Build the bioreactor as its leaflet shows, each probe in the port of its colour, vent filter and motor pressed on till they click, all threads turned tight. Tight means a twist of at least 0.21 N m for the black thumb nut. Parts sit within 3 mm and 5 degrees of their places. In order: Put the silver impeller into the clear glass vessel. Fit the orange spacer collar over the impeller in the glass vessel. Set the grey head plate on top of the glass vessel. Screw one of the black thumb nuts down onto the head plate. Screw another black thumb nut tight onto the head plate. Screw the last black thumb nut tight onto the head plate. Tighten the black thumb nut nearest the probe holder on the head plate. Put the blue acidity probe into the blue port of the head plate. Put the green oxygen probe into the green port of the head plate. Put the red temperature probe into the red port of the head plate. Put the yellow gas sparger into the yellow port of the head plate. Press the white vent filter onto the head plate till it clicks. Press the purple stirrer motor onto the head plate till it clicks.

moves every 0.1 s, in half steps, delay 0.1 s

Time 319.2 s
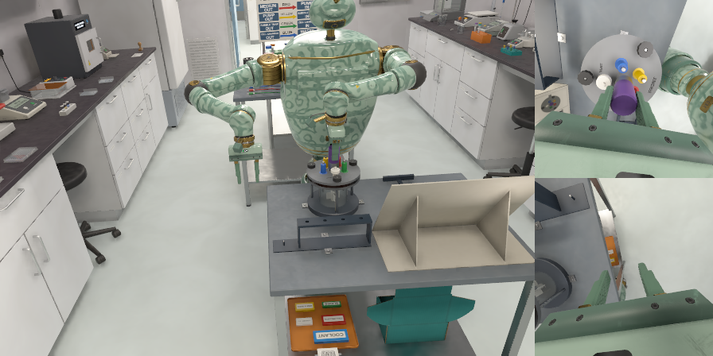C530 R471677544501598480400500496050e426616611 L546660553499599514501486599037e612601575

L500498506492500500500
L500498506488500500500
L502500506486500499500
L502500506486500501500
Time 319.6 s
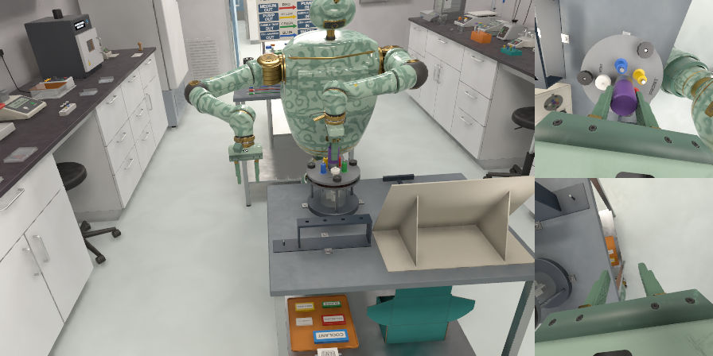C530 R471677544501598480400500496050e426616611 L545660554500600507501493600037e613601575

L500504504490500502500
L500506502
L500508500
L500508500
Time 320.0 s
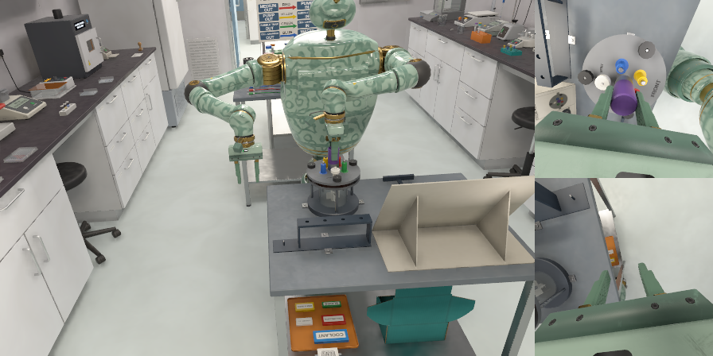C530 R471677544501598480400500496050e426616611 L546662555499600500501500600037e615601575

L500508502
L500510502
L500514502
L500520502
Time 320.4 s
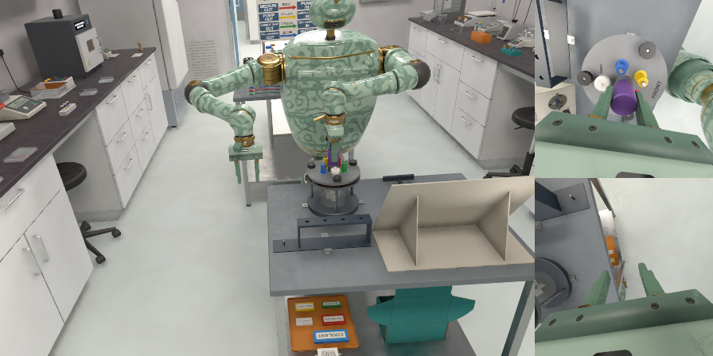C530 R471677544501598480400500496050e426616611 L546663555499600500501500600037e615601575

L500524502
L500528502
L500498498500500500500
L500498500
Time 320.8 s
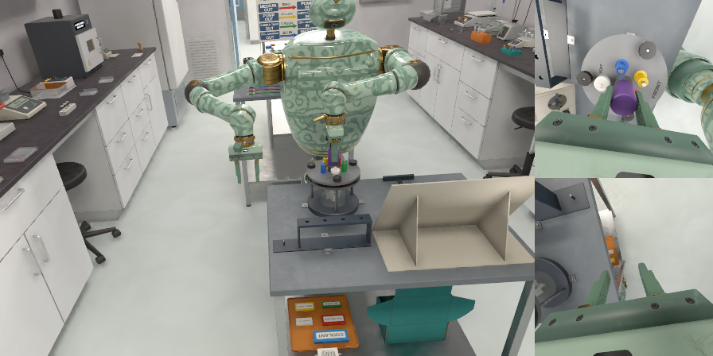C530 R472677544501598480400500496050e426616611 L546663555499600500501500600037e615602575

hold
hold
hold
hold
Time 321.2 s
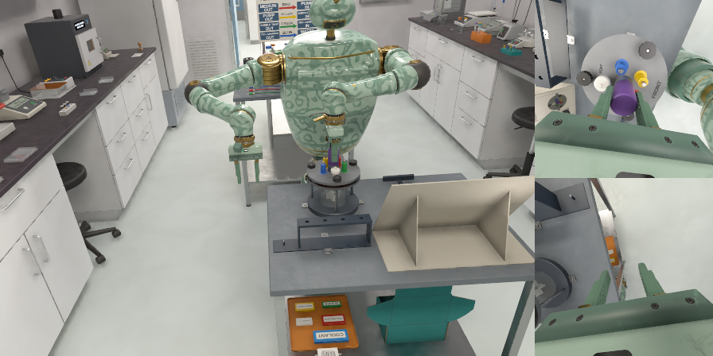C530 R471677544501598480400500496050e426616611 L546663555499600500501500600037e615602575

L500496502
L500494502
hold
hold
L500498502500500500500
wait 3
L500498502500500500515
hold
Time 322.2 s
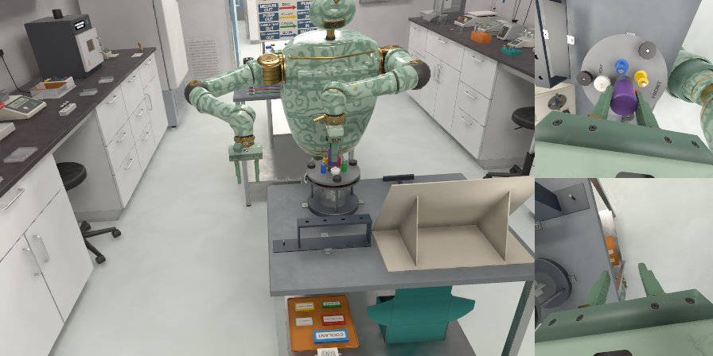C530 R471677544501598480400500496050e426616611 L546663555499600500501500600037e615601575

hold
hold
L502490500
L500464500
